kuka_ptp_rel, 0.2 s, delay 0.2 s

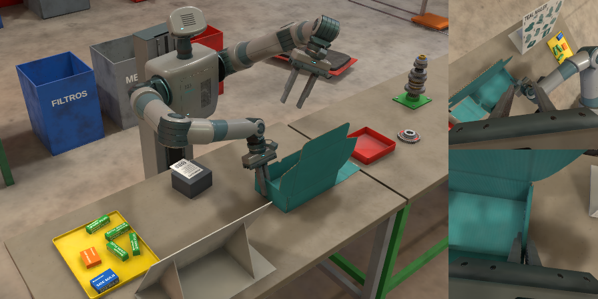R joints 106 26 -112 115 -103 73 -81, 606 -97 35, 33 -4 -94, -12 -99 0, 9. L joints 122 1 -92 36 135 -104 9, 660 -54 430, -13 -40 -91, -58 -71 40, 50. Torso joints 573. Base. Camera 1546 -1243 1266, -58 57 -57, 70 71 -1

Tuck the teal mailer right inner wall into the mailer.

R: PTP_REL {A1 0.12, A2 0.17, A3 0.05, A4 0.09, A5 0.10, A6 -0.01, A7 -0.10}
R: GRIP(7.9)
L: PTP_REL {A1 -2.67, A2 4.77, A3 -2.56, A4 11.77, A5 -1.21, A6 11.13, A7 9.61}
L: GRIP(43.6)
SET_torso({t1 -1.2})
